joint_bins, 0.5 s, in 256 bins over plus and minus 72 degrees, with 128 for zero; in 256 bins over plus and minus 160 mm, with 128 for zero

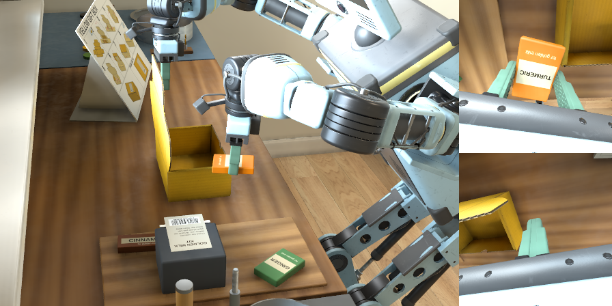R joints 149 38 -106 83 -66 85 -139, 594 -221 158, 4 15 -99, 3 -99 -14, 0. L joints 148 35 -103 110 106 -83 57, 487 135 121, 7 -2 -100, -25 -97 0, 57. Torso joints 298. Base. Camera 768 1348 823, -19 -86 -48, -98 20 2

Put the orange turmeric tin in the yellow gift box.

128 128 128 128 128 128 128 0 123 92 129 92 130 128 144 119 128 128 128 128
